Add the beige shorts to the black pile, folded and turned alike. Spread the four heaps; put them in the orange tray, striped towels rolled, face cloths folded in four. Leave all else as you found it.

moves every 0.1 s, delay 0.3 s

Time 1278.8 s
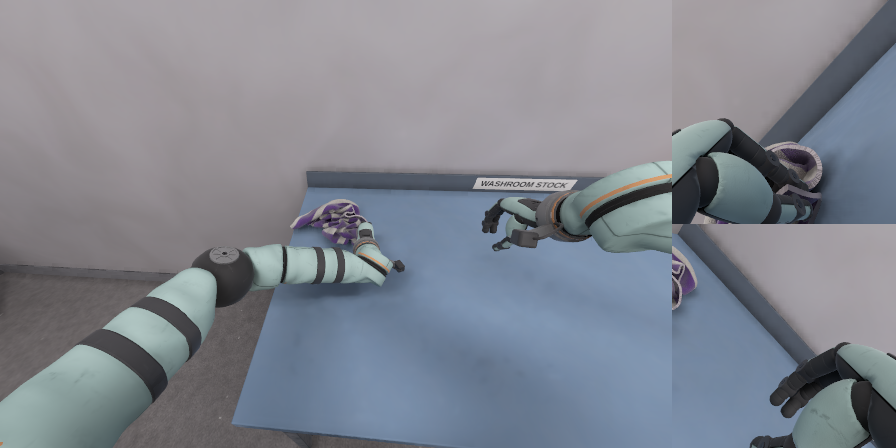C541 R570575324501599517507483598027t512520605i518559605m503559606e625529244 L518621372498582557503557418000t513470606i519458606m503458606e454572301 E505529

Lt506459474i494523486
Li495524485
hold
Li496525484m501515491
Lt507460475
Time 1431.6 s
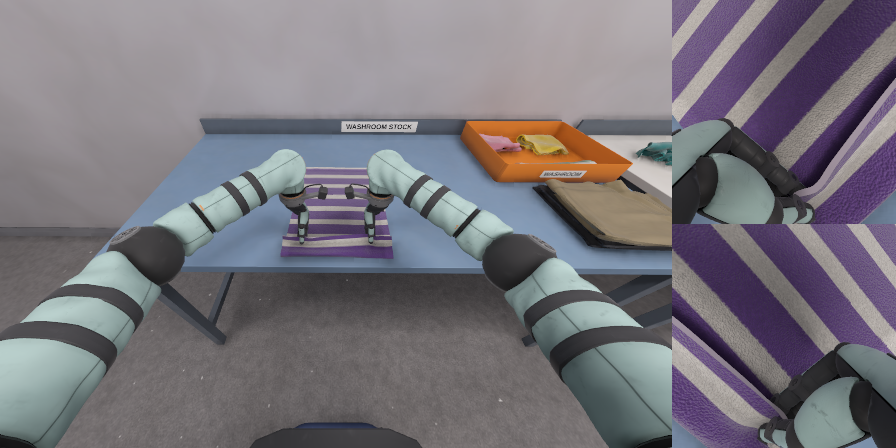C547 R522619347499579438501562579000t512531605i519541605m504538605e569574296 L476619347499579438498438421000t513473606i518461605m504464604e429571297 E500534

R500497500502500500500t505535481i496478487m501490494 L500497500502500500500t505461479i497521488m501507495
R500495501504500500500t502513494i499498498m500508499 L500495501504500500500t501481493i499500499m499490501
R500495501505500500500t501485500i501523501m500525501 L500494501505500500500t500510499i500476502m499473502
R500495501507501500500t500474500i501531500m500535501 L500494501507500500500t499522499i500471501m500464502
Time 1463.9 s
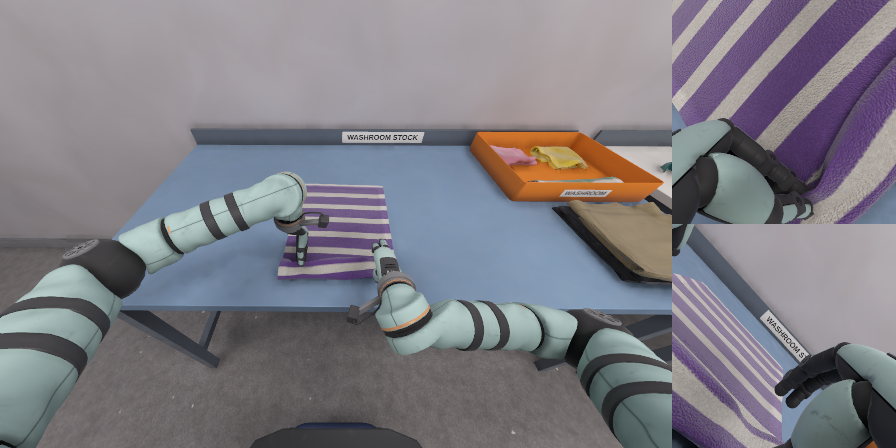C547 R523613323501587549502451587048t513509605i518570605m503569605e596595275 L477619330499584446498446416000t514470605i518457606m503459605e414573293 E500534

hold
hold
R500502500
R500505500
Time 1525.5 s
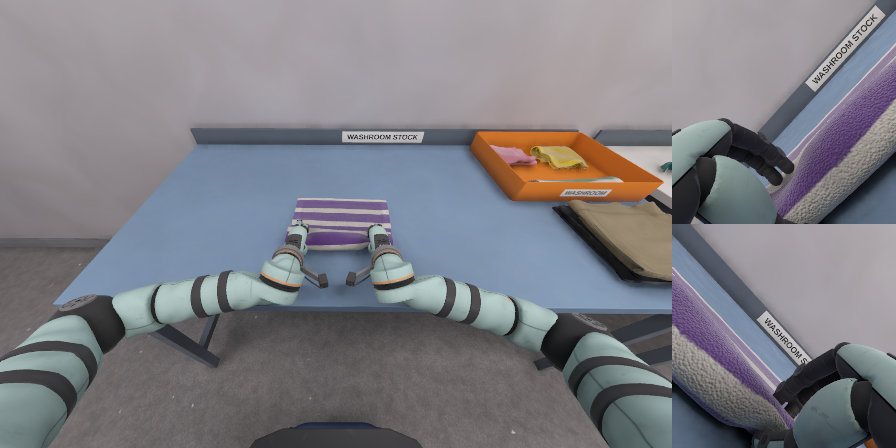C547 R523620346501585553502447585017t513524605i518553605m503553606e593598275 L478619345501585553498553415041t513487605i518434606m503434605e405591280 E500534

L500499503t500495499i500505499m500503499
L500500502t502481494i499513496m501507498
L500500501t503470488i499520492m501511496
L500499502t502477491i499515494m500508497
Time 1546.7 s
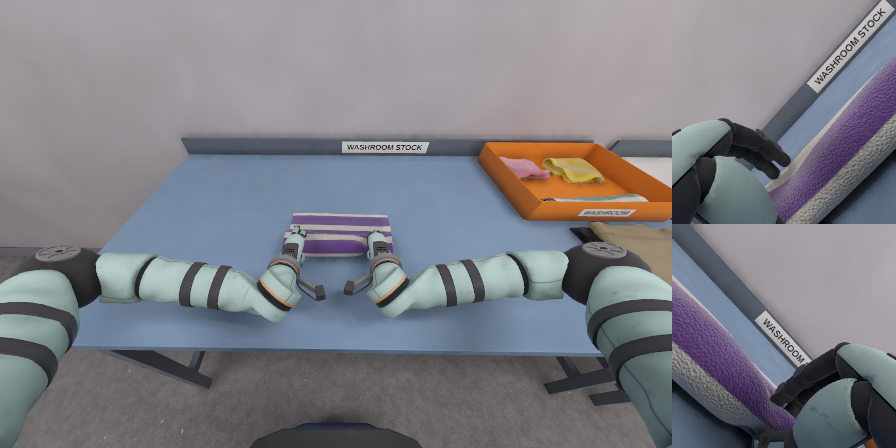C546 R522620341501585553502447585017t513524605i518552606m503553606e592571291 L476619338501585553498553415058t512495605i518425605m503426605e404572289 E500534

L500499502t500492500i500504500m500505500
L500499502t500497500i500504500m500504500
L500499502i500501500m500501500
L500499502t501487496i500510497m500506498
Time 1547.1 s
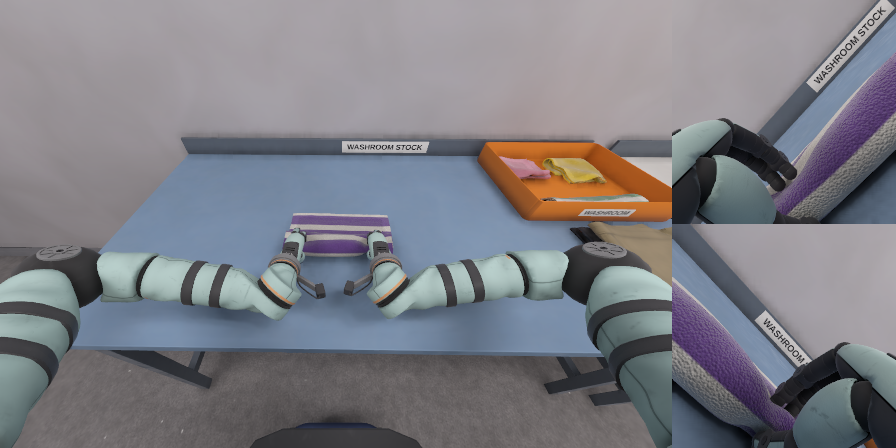C547 R522620341501585553502447585016t513524605i518552606m503553606e592571290 L476619340501585553498553415030t513483605i518440605m503440605e404572289 E500534

L500499502t502474491i499517495m500510497
L500500502t503474490i499517494m500510496
L500500502t501485494i500510497m500506498
L500500502t501491497i500507498m501504499
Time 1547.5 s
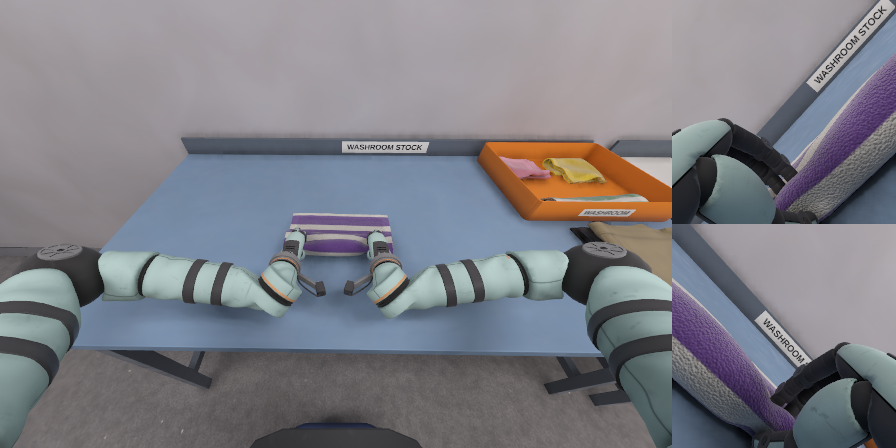C547 R522620341501585553502447585017t513524605i518552606m503553606e592571290 L476620341501585553498553415022t513478604i518444605m503443605e405571289 E500534

L500500502t500495499i500504500m501503500
Lt500497500i500503500m500502500
L500499500t499499500i500502500m500502500
hold
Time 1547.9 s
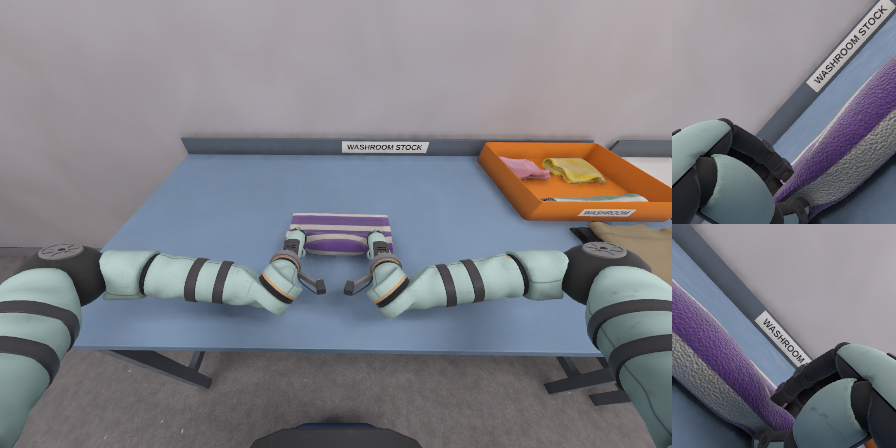C546 R522620341501585553502447585017t513524605i518552606m503553606e592571291 L476620342501585553498553415009t514470603i518450604m503448604e405571289 E500534

Lt499499500i500501500m500502500
Lt499499500
Lt499500500i500500501m500501500
hold
Lm500501500
hold
R500499499 L500499498 B501500500
R500499496 L500499496 B503500500
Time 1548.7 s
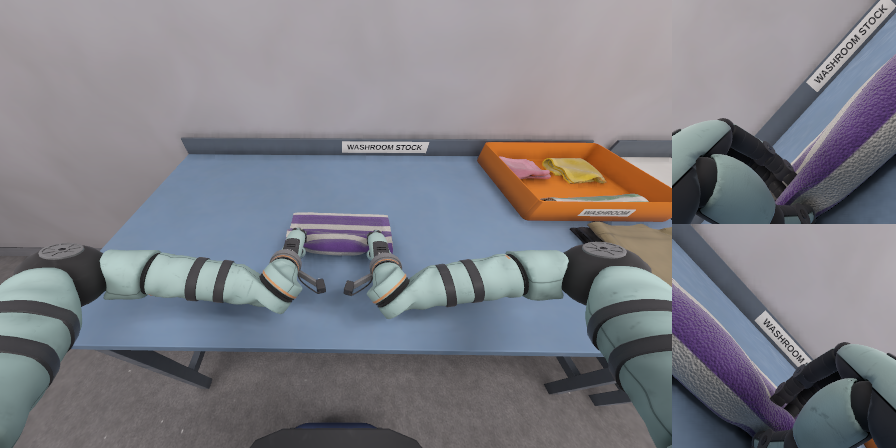C546 R522620341501585553502447585017t513524605i518552606m503553606e592571291 L476620343501585553498553415013t513475604i517450605m503448605e405571289 E500534

R499500494 L499500494m500502500 B505500500
R499500492 L499500492 B508500499
R499499489 L499499489e498501499 B511499499
R499500488 L499499488e498501499 B512499499
R499500486 L499499487e498503498 B513500499
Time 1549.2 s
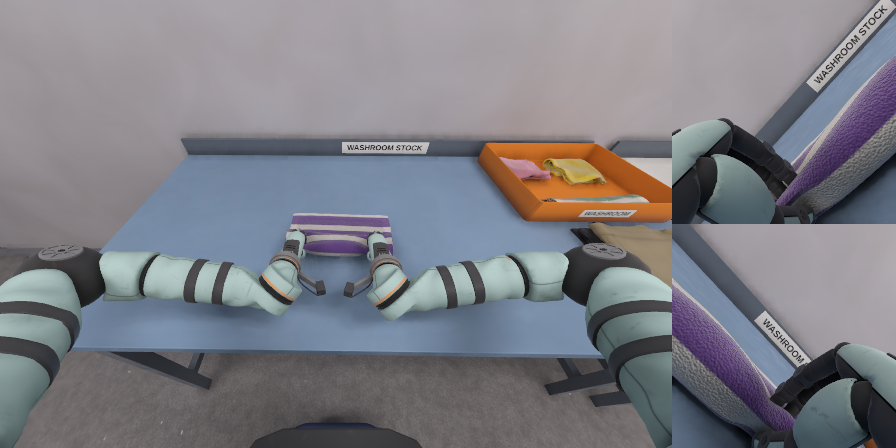C546 R522620340501585553502447585017t513524605i518552606m503553606e592572290 L476620341501585553498553415014t513475604i517449606m503448606e405572289 E500534

R499499485 L499499485 B514500499
R498499486e500504499 L498499485 B514499499
R499499486e499503499 L499499486 B514499500
R499499487 L499499487500499500500 B512499500
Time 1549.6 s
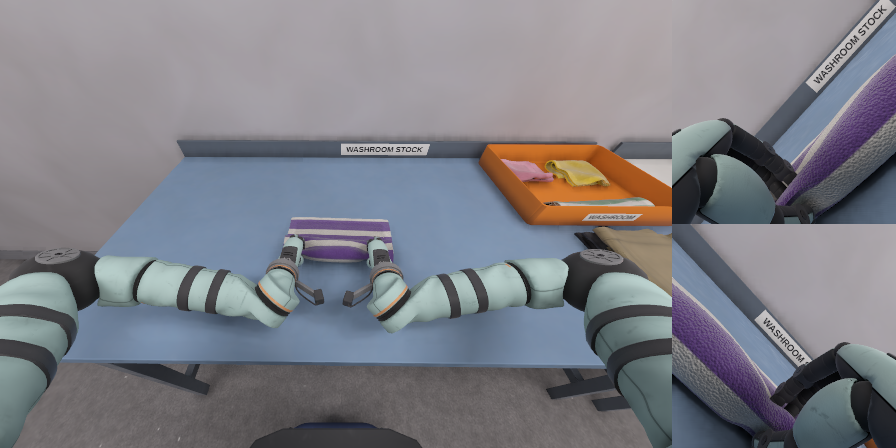C547 R522620334501585553502447585017t513524605i518553606m503553606e593575289 L476620336501585553498553415013t513475604i517449606m503449606e403573288 E500534

R499499489 L499500489 B510500499
R499499491 L499499491 B508500499
R499499494500499499500 L499499494 B506500500
hold
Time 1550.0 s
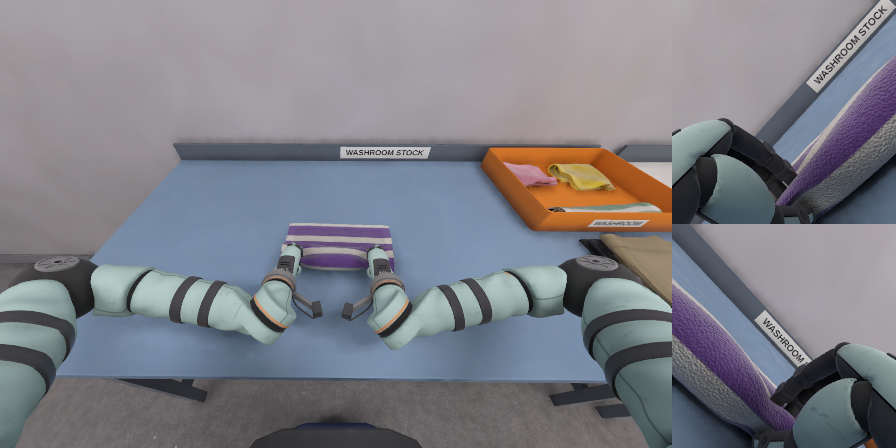C547 R521620328501585553502447585017t513524605i518552606m503553606e593577288 L475620330501585553498553415013t513475604i517449606m503449606e402575286 E500534

R500499499500500500500
L500499498
hold
hold
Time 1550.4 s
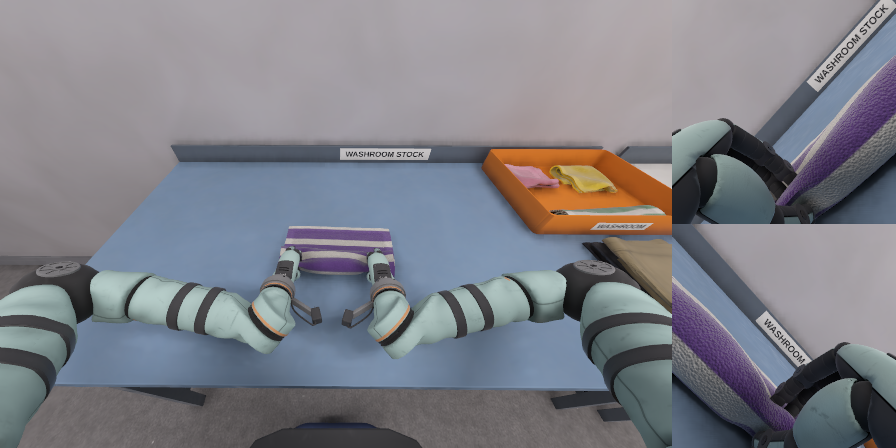C547 R521620326501585553501447585017t513524605i518552606m503553606e593578287 L475620327501585553498553415013t513475604i517450606m503449606e402577285 E500534

R500497502495500500500 L500497502495500500500
R500495504489500500500 L500495505489500500500
R501494506487500500500 L500494506487500500500
R501494506487500501500 L500494506487500500500
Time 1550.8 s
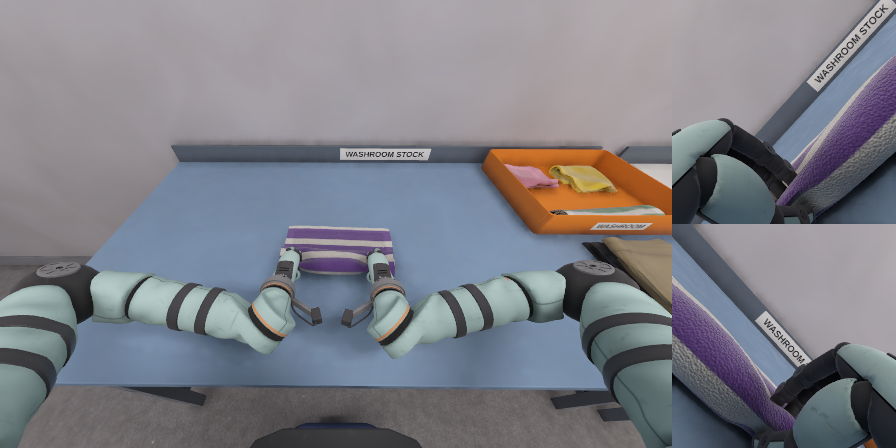C547 R521620326501585553501447585017t513524605i518553606m503553606e593579288 L475620327501585553498553415013t513475604i517449606m503448606e402577285 E500534

R500494505487500501500i500498500e501481505 L501494506487500500500e501481506
R500494505487500500500e500481505 L501494506487500500500e502481506
R501494506488500500500e500484504 L500493506488500500500e502483505
R501494506489500500500t500503500m500499500 L500494506488500500500
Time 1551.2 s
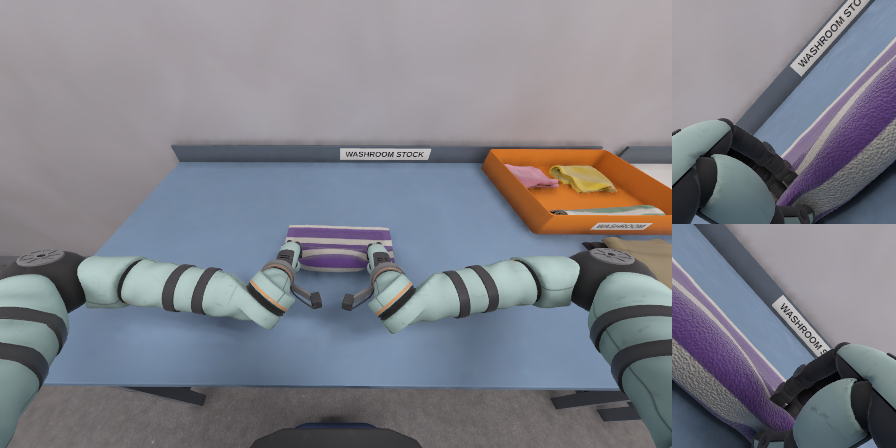C547 R521618328501593537502463593016t513524605i518552606m503552605e594572289 L475618329501593537498537407013t513475604i517450606m503449606e401571287 E500534

R500493507489500500500t500503499 L500494507489500500500
R500494507488500500500 L500493507489500500500
R500494507489500501500t500504499i500498499m500498499 L500494507489500501500
R500494508489500501500 L501494507489500501500
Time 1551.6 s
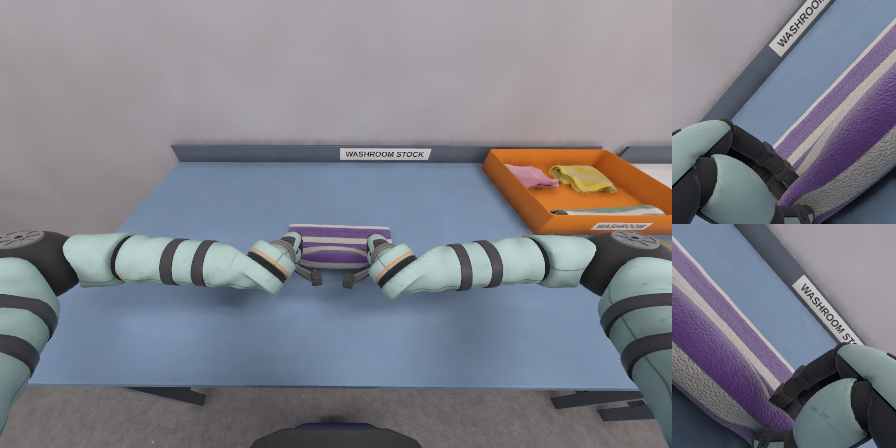C547 R521617330501598519502481598016t513523605i518551606m503552605e594565291 L475617332500598518498518402013t513475604i517450606m503449606e402563289 E500534

R501495510487500500500m500498500 L501495509487500500500
R501496511486500500500 L500496512486500500500
R500496513486500500500 L500497513486500500500
R500497513486500500500 L500497513486500500500
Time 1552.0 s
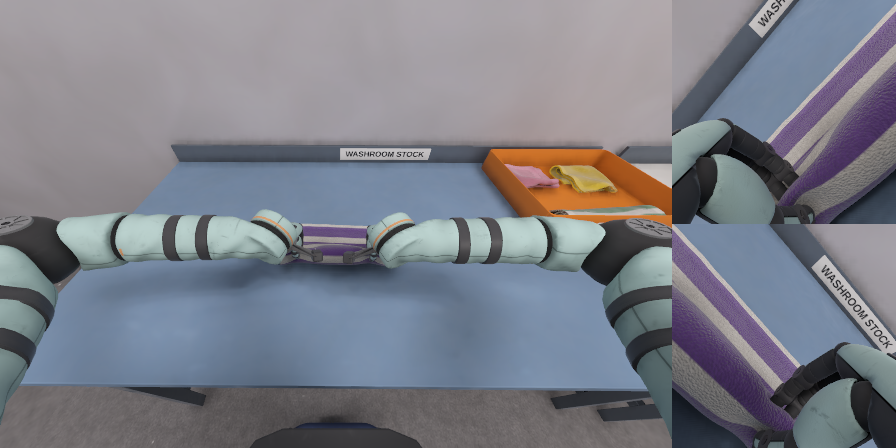C547 R521615333500600501502499600014t512524605i518551605m503551605e593560292 L475615335499600501498501400013t513475604i517450606m503449606e403558291 E500534

R500499513487500501500 L500498513487500500500
R501500513488500501500 L500499512488500500500
R501500512488500500500 L500501512488500501500
R500501512489500500500 L501502512488500501500
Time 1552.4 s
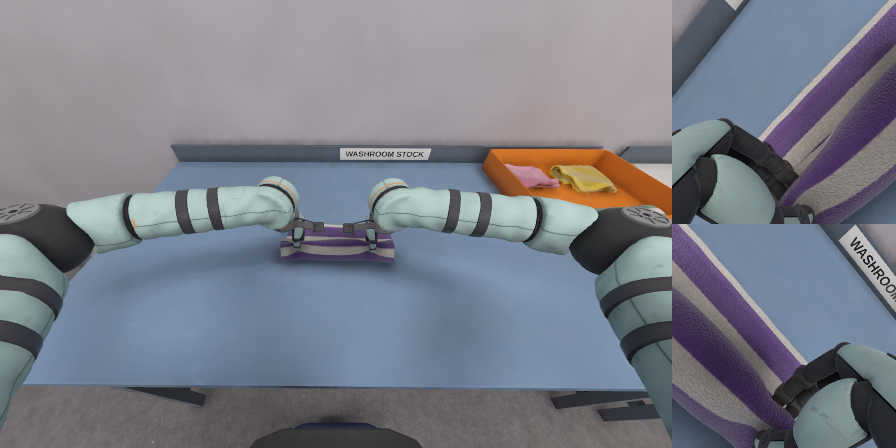C547 R521614338500598479502521598014t512524605i518551605m503551606e589558294 L475614340500598479498479402013t513475604i517450606m503450606e408556293 E500534

R500502511491500500500 L501502511491500500500
R500503509493500500500 L500503509493500500500
R500504509494501500500 L499503508494500500500
R501504509494501500500 L500503508494500500500
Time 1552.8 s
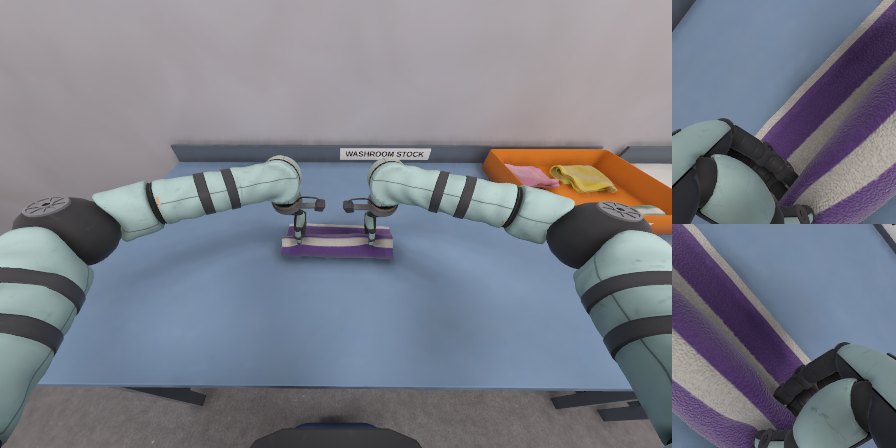C547 R521615344500592461502539592014t512525605i518551605m503551606e583558297 L475615345499592460499460408013t513475604i517450606m503450606e415556296 E500534

R500505508495500500500 L501505508495500500500
R500506508496500500500 L500507508496500500500
R501504504498500500500
L500501500
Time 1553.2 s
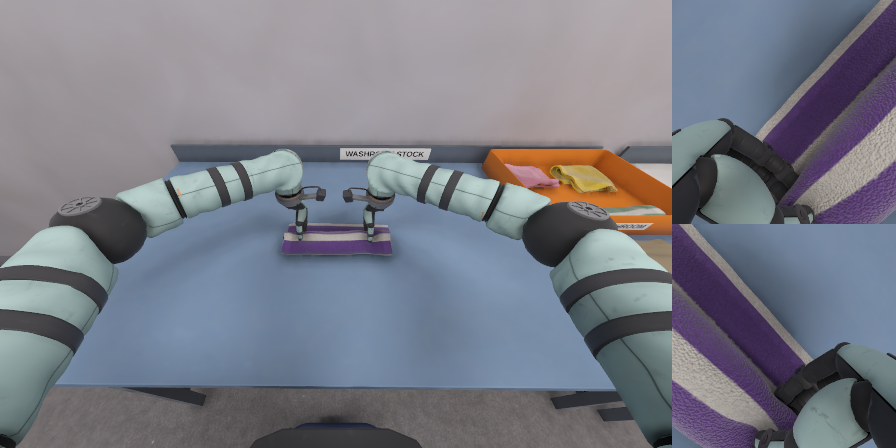C547 R522617348499587450502550587014t512524605i518551605m503551606e576560298 L476617349499587450498450413013t513475604i517450606m503450606e422558298 E500534

R500499499 L500499499
hold
Rt501503499i500499500m500500499
R500499499501500500500t500498500i500505501m500506500
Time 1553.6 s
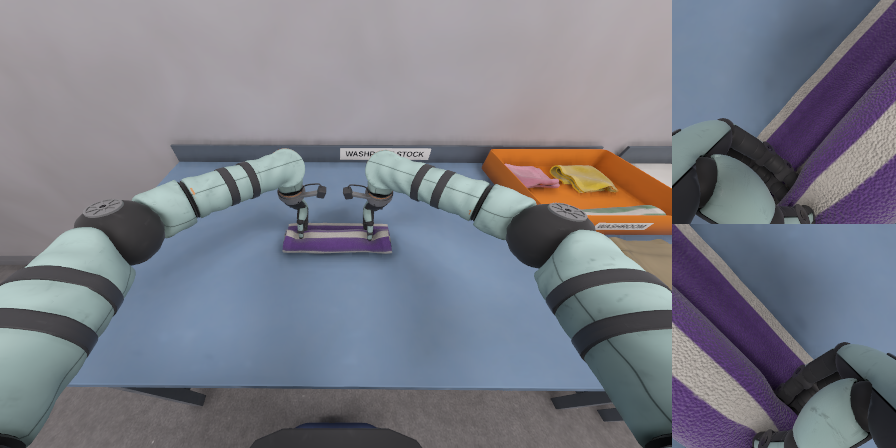C547 R521619350499585447502553585015t512524605i518550605m503550606e573561299 L476619352499585447498447415013t513475604i517449606m503450606e426559299 E500534

R500498499503500500500t500488500i500517501m500517500
R501498500505500500500t500481500i500523500m500519501
R501497499506500500500t501482499i500520499m500520499
R500496499508500500500t501485499
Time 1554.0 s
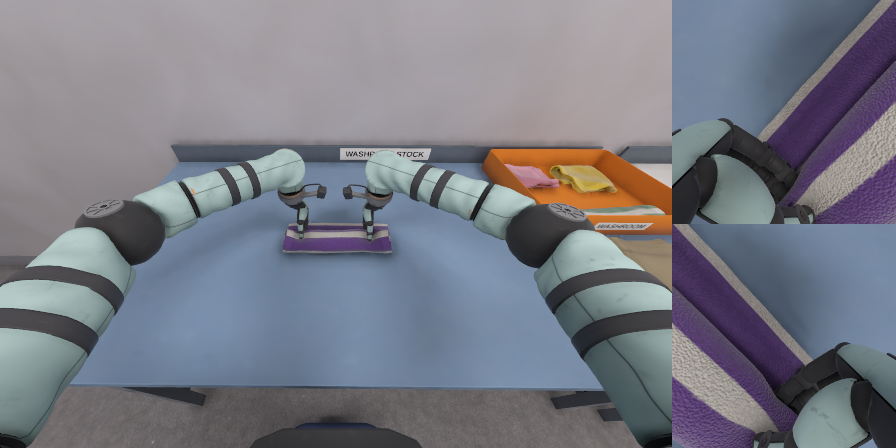C547 R521619351499585447502553585017t512522605i518551606m503551605e573561299 L476619352499585447498447415013t513475604i517449606m503450606e426560299 E500534

R499495499511500500500t501490498
R500493499513500500500t500497500
R500492498513500499500t500501500
R500492497514500499500t499503500
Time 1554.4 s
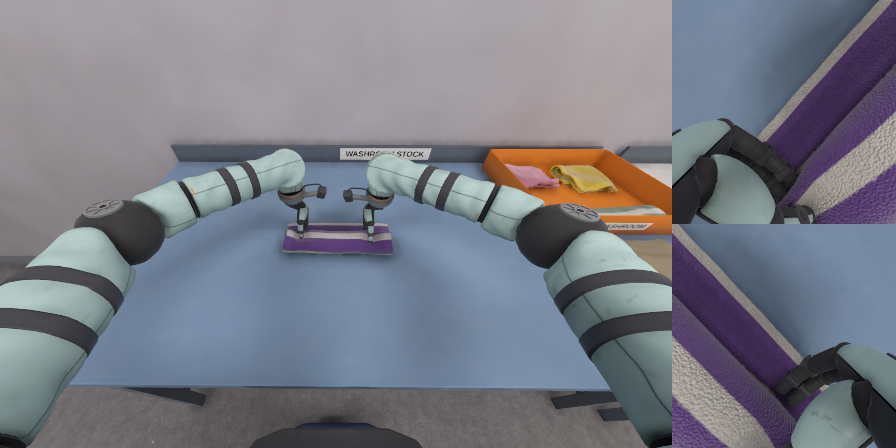C547 R521618351499589455502545589057t513504605i518574605m503573605e576560298 L476619352499585447498447415013t513475604i517449606m503450606e426559299 E500534

R500490496515500500500t500503500
R500487495513500500500
R500485494511500500500
R500484494510500500500
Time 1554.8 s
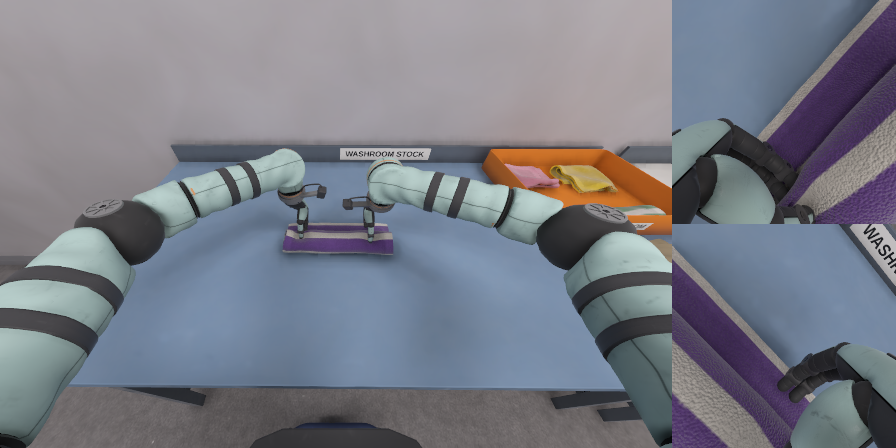C547 R521616352500597475502525597062t513502604i518576605m503576605e582559297 L476619352499585447498447415013t513475604i517449606m503450606e426559299 E500534

R499484493510500500500
R499488489512500499500
R500493486513500499500
R500495484514500500500
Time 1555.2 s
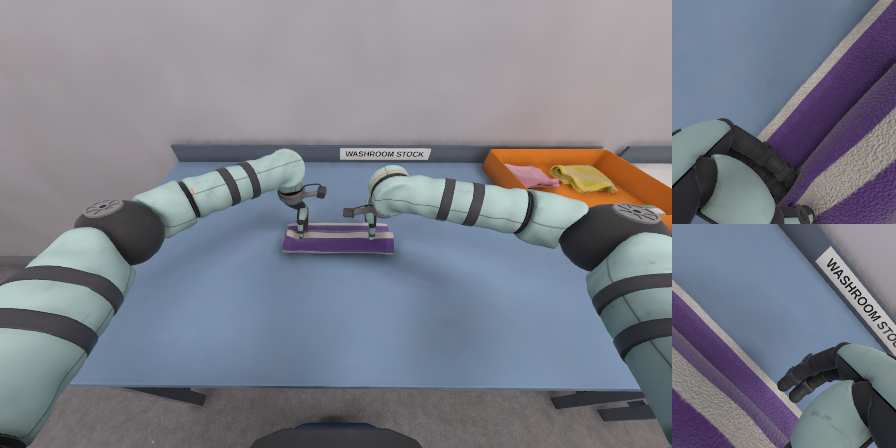C547 R522610350500600493502507600061t513503604i518576605m503576605e588557295 L476619352499585447498447415013t513475604i517449606m503450606e426559299 E500534

R500496484514500500500e506504496
R500499487514500499500e504506497
R499502489513500499500e502510498
R499503490513500500500
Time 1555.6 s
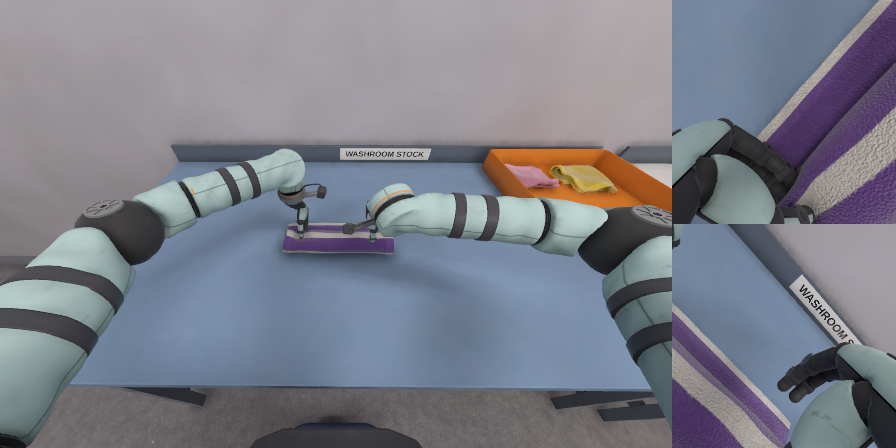C547 R521606345500599514502486599060t513503604i518576605m503576605e592557293 L476619352499585447498447415013t513475604i517449606m503450606e426559299 E500534

R499503491514500500500
R500508491515500499500
R500512491516500499500
R499508493510500500500
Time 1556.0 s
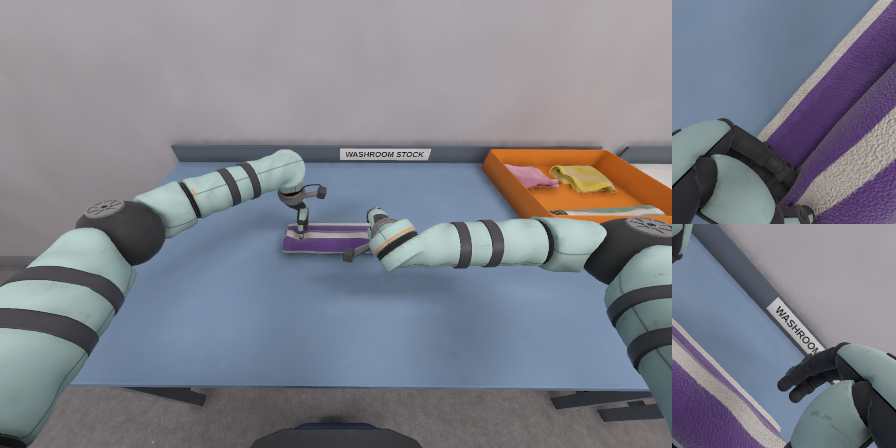C547 R521607341501594534502466594060t513503604i518576605m503576605e594561292 L476619352499585447498447415013t513475604i517449606m503450606e426560299 E500534

hold
R500499499501500500500
R500499500
hold
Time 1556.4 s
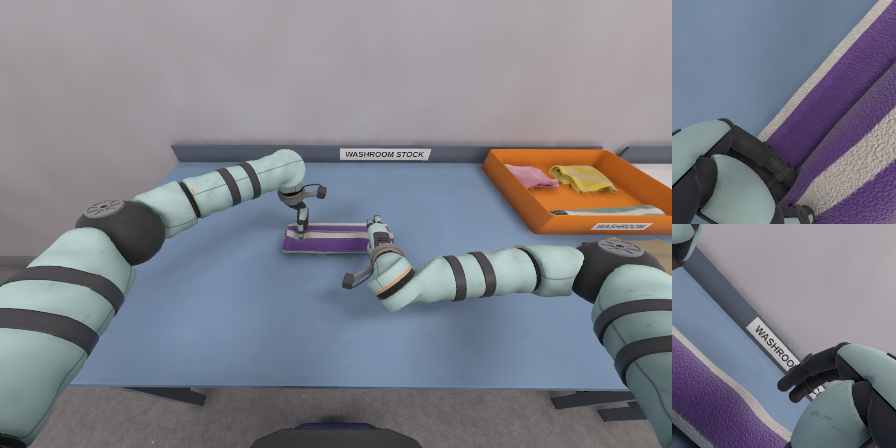C547 R521611339501585552502448585060t513503604i518576605m503576605e593570290 L475619352499585447498447415013t513475604i517449606m503450606e426560299 E500534

R500499499
R500502499
R500506499e498500501
R500508499
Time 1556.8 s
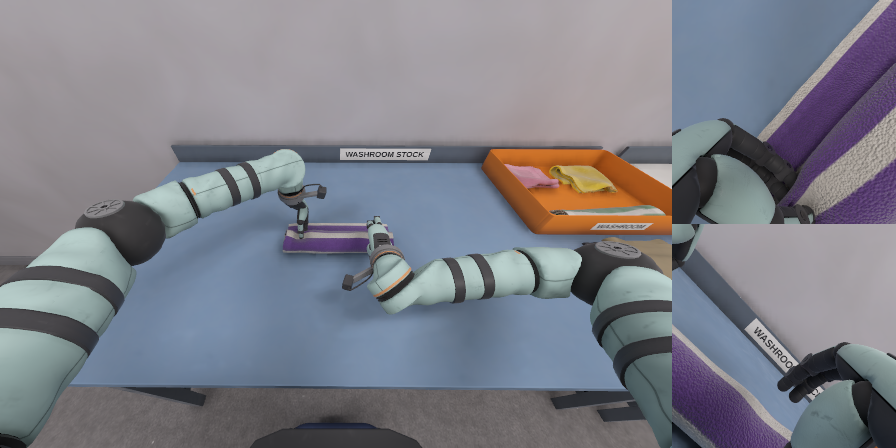C547 R521611339501585553502447585060t513503604i518576605m503576605e593570290 L476619352499585447498447415013t513475604i517449606m503450606e426560299 E500534

R500508499
R500508499
R500508499
R499508499
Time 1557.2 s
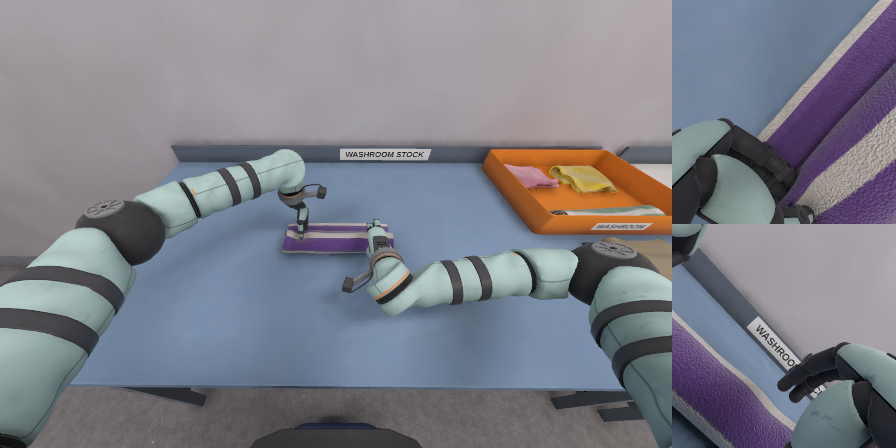C547 R521614339501585553502447585060t513503604i518576605m503576605e593571290 L476619352499585447498447415013t513475604i517449606m503450606e426560299 E500534

R499507499
hold
hold
hold
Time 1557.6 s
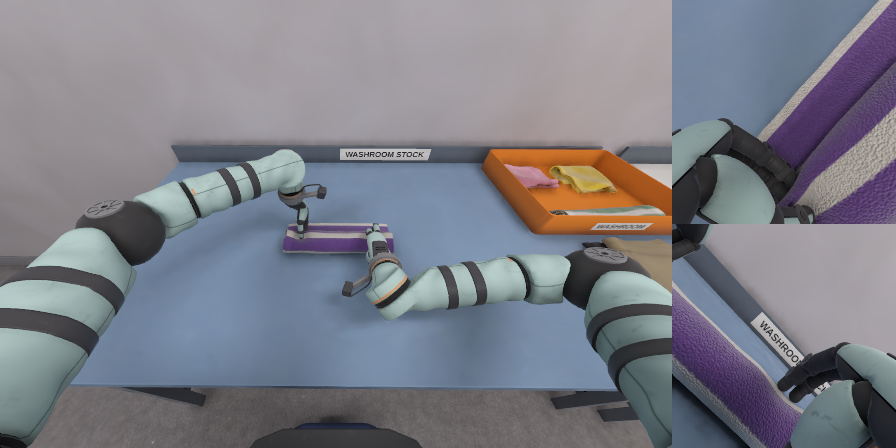C547 R521618339501585553502447585060t513503604i518576605m503576605e592574289 L476619352499585447498447415013t513475604i517449606m503450606e426560299 E500534

R500501501t500506500i500494500m500494500
R500501502t500512500i500488500m500488500
R501501503t500513500i500487500m500488500
Rt500512500i500488500m500488500
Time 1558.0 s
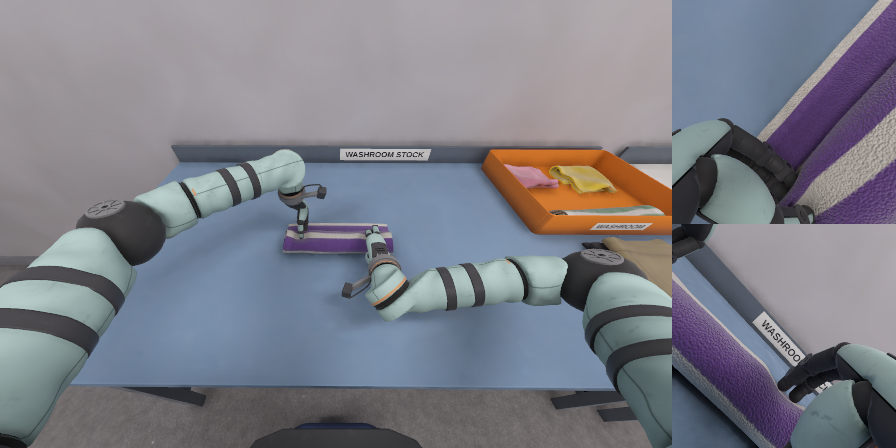C546 R521619339501585553502447585059t513504604i518576605m503576605e592574289 L476619352499585447498447415013t513475604i517449606m503450606e426560299 E500534

R500499501t500506500i500492500
R500499502t501509499i500493499m500497500
R500499502t502524493i499484496m501492498
R500499502t504536484i499475491m501487496
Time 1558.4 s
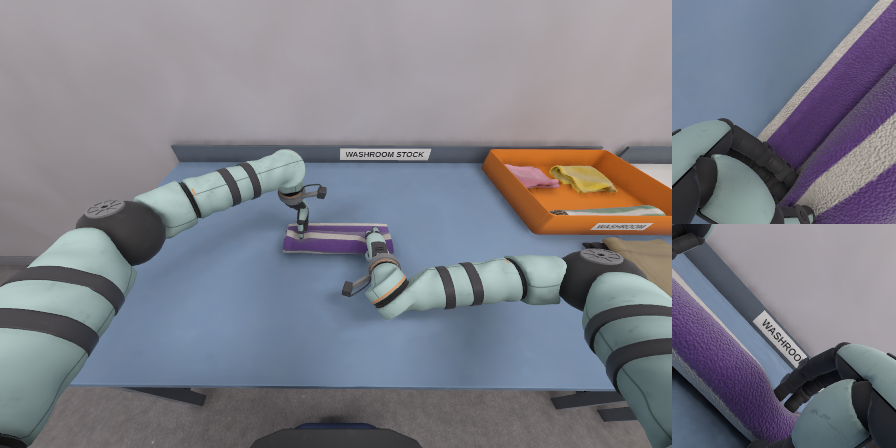C547 R521620340501585553502447585033t513518604i518562605m503563605e592574289 L476619352499585447498447415013t513475604i517449606m503450606e426560299 E500534

R500499502t504533484i499476491m501486496
R500500501t502524488i499480492
R500500501t501519492i499483494m500491498
R500500502t501514495i500486496m500493499e498496503
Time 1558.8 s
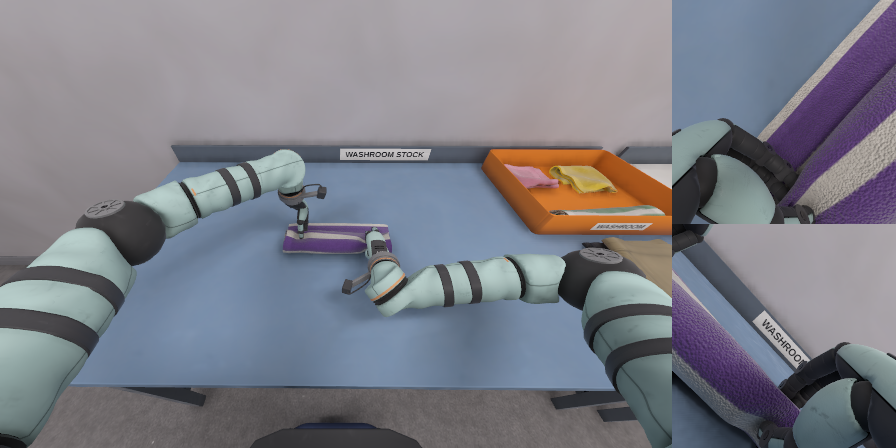C547 R521620342501585553502447585012t514531602i518554604m504557604e592574290 L476619352499585447498447415013t513475604i517449606m503450606e426560299 E500534

R500500502t500509497i501490498m500495499
R500501502t500506498i501492498m500495499
Rt499504499i500494498m500496499
Rt499502500i500495499m500497500
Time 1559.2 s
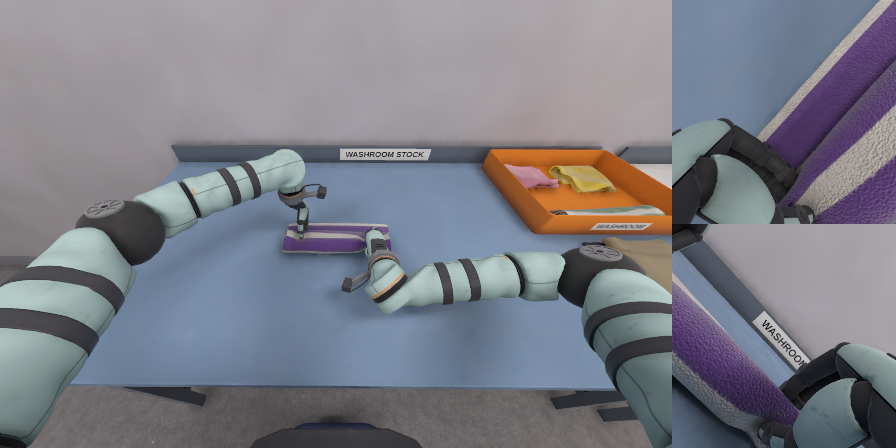C547 R521620343501585553502447585012t514530602i517554605m504555605e592573290 L476619352499585447498447415013t513475604i517449606m503450606e426560299 E500534

Rt499501501i500496500
Rt499501500i500497500m500498500
Rt499501500i500498500
R501501500
hold
Rt499501500
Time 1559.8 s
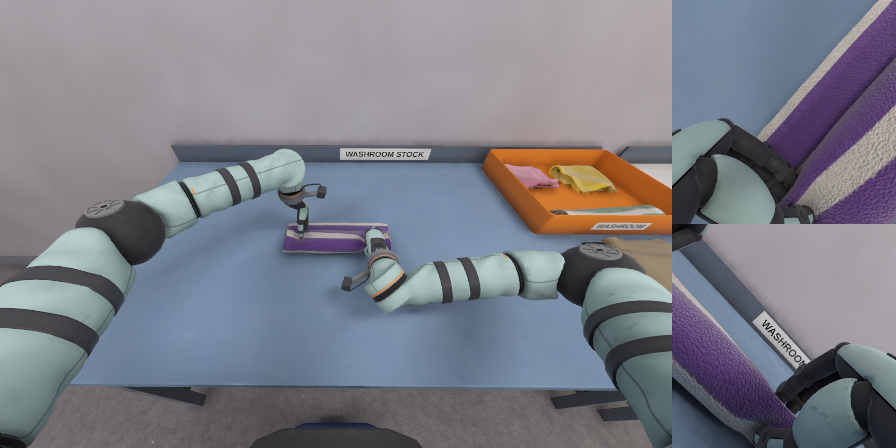C547 R521620343501585553502447585017t514525604i517554606m504555605e591573290 L476619352499585447498447415013t513475604i517449606m503450606e426560299 E500534

hold
L500498499501500500500t500504501i500494501m500494501
L500498500502500500500t500514501i500483501m500483501
L500498500504500500500t500520500i500477500m500476500
L500497499507500500500t500520499i500481499m500481499
L499496499509500500500t500516498
L500495500510500500500t500508499m500496499
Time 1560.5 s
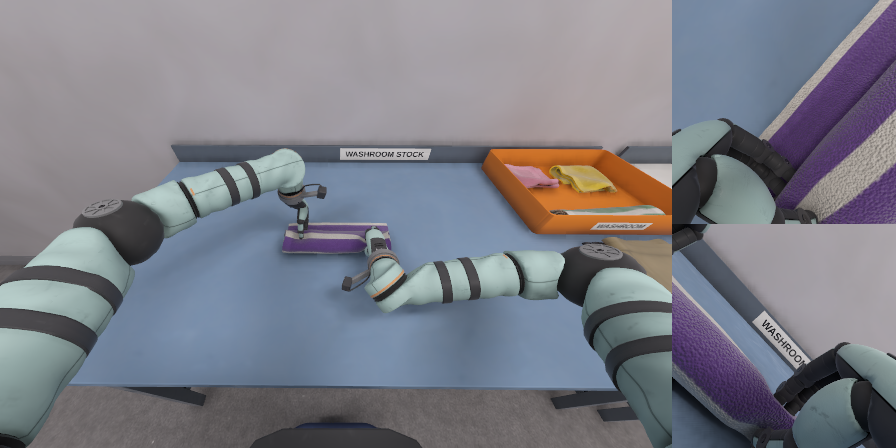C547 R521620343501585553502447585018t514524605i517554606m504555605e591573290 L476619352499586449498449414029t513482605i518440607m503440607e426559299 E500534

L500493500512500500500t500501500
L500492499513500499500m500499500
L500492497514500499500
L500491496515500500500
